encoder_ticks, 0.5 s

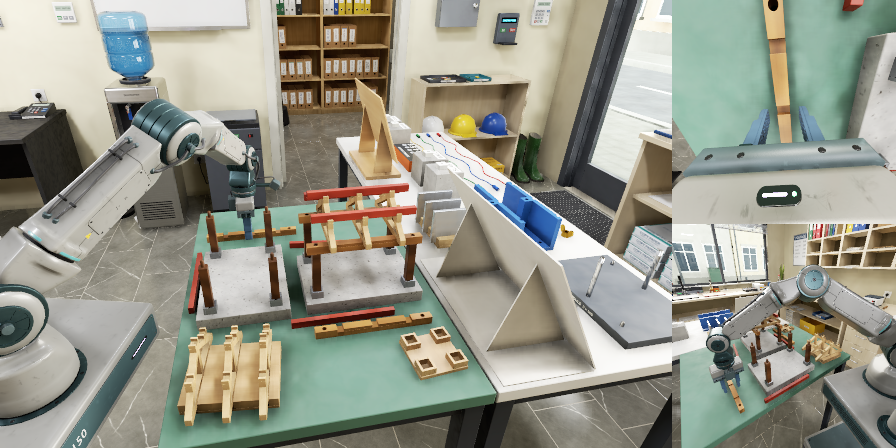R joints -52 55 30 76 -29 57 72, 279 583 22, 0 0 -100, 27 -96 0, 42. Torso joints 525. Base. Camera 606 -452 637, -6 87 -49, 100 7 0
1456,2671,2392,2910,1716,2696,2868,42,525,0,0,2048

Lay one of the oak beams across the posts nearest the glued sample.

1455,2679,2388,2910,1714,2688,2868,2,525,0,0,2048
